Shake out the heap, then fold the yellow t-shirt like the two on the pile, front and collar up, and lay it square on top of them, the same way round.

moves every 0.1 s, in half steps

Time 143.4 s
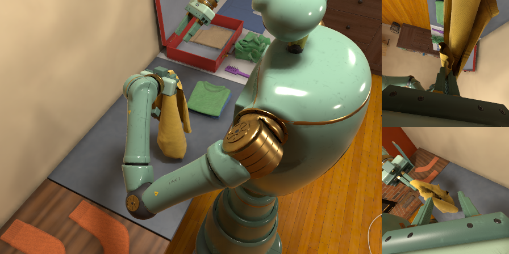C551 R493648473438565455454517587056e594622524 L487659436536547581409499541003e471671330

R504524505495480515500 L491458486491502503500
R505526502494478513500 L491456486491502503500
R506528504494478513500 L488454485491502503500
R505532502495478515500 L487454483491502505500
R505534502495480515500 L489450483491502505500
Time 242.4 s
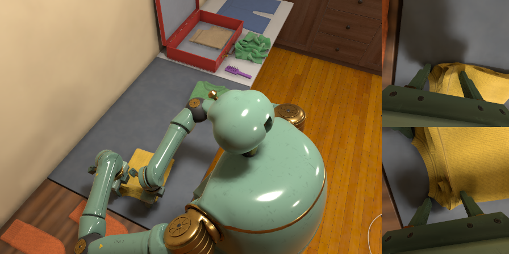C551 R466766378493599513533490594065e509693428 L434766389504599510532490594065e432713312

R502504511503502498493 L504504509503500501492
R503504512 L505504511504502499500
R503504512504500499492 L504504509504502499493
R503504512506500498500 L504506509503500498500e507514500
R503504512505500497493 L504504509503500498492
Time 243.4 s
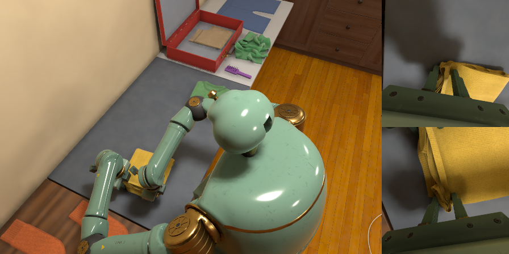C551 R467766382496598520535483592029e509691428 L435766393506598517532482593029e434716312

R504504509506500498493 L503504508504500499493
R504502509 L503504508
R504502509502500499492 L505504507502500499492
R502502511 L504502509
R504502509500500500492 L504504509500500500492
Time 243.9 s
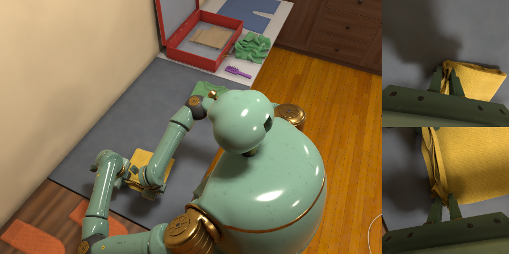C551 R468766384497597523534480592015e508690428 L436766395507598520532479592016e434716312

R504502509 L504504509
R504504509 L505506507
hold
L502508503
hold
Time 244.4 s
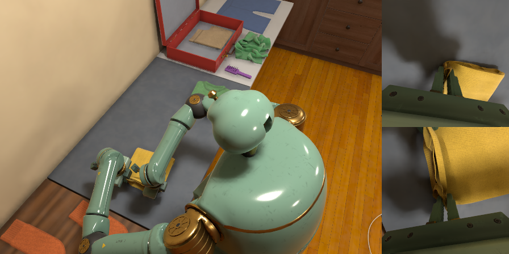C551 R468766386496597523534480592009e509689430 L436765397507598520532479592010e434716314

L501508502499500498495
L503508501499500498495
hold
hold
hold
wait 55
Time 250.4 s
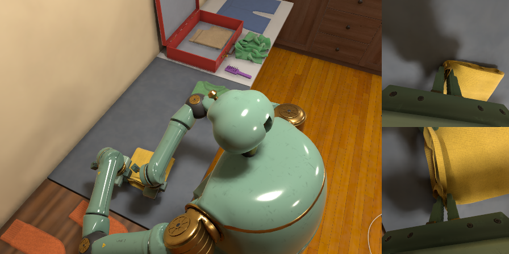C551 R468766386496597523534480592009e509689430 L437765397507598520532479592008e434716314

R501496502499500498500 L500502500498500501500
R502486503 L500492500497500502500
R502480503497500499500 L501486502
R502476503 L502478503
R503472505497500502500 L503470505496500501500
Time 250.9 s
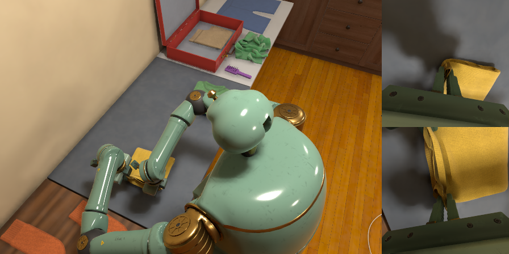C551 R469761386496598521534481592008e509687432 L437761397506598518532481593007e433714315

R503468508494500502500 L503468508494500502500
R506462513494498502500 L505462514494500502500
R507460517494498502500 L506460515494500502500
R508456519494500502500 L508456519494500502500
R508458519496500501500 L508456519494500502500
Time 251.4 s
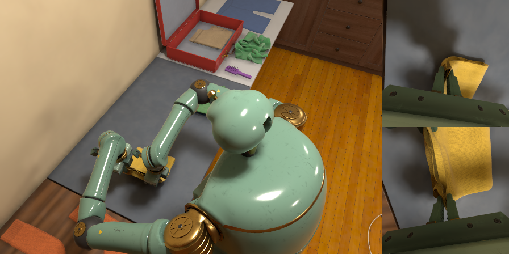C551 R470751390494599515534487593008e513680439 L438751401505599513532487594007e431707322

R506472513 L505470514497500502500
hold
R500498500
hold
hold
hold
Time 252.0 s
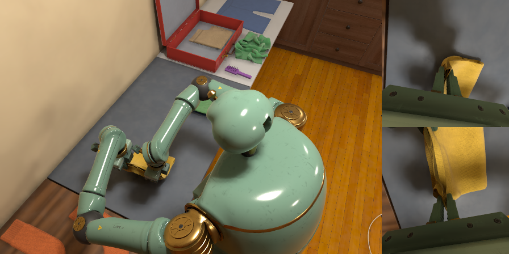C551 R471748392494599515534488593008e514678441 L439748403504599512533488594007e430705325

hold
R501478494496500501500e505498507 L501478494496500501500
R500458490492500503500 L500456490492500503500
R499448488491500504500 L499446488491502504500
R498450487492500503500 L498450487491502504500
